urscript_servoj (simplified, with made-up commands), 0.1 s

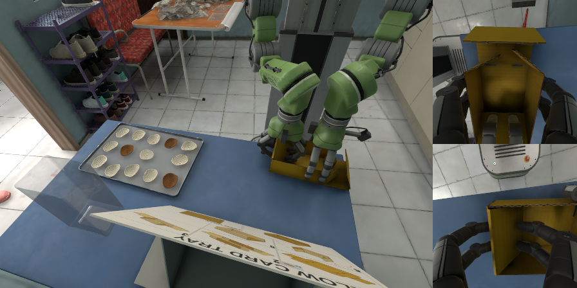R joints -19 -6 27 90 122 145 57, 434 -75 32, 0 -1 -100, 9 100 -1, 35, tips 18 -26 131, 18 26 131, -18 26 131, -18 -26 131. L joints -25 -10 46 72 128 138 -32, 445 31 45, 0 0 -100, 100 -8 0, 114, tips 19 62 148, 18 -68 148, -18 -69 149, -18 61 148. Torso joints 713. Base. Camera 901 -126 555, -65 -21 -73, -26 96 -5
right: servoj([-0.3380, -0.1088, 0.4799, 1.5652, 2.1315, 2.5254, 0.9904])
right: rq_move(183)
right: set_thumb([0.018, -0.026, 0.131])
right: set_index([0.018, 0.026, 0.131])
right: set_middle([-0.018, 0.026, 0.131])
right: set_ring([-0.018, -0.026, 0.131])
left: servoj([-0.4301, -0.1772, 0.8078, 1.2479, 2.2293, 2.4019, -0.5665])
left: rq_move(24)
left: set_thumb([0.019, 0.062, 0.148])
left: set_index([0.018, -0.068, 0.148])
left: set_middle([-0.018, -0.069, 0.149])
left: set_ring([-0.018, 0.061, 0.148])
set_torso([0.713])
set_base([0.000, 0.000, 0.0000])

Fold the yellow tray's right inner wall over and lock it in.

right: servoj([-0.3304, -0.1025, 0.4401, 1.5736, 2.1762, 2.4677, 1.0278])
right: rq_move(194)
right: set_thumb([0.019, -0.026, 0.131])
right: set_index([0.018, 0.021, 0.131])
right: set_middle([-0.018, 0.021, 0.131])
right: set_ring([-0.018, -0.027, 0.131])
left: rq_move(25)
left: set_thumb([0.019, 0.061, 0.148])
left: set_index([0.018, -0.069, 0.148])
left: set_middle([-0.018, -0.068, 0.149])
left: set_ring([-0.018, 0.060, 0.148])
set_base([0.000, 0.000, -0.0001])
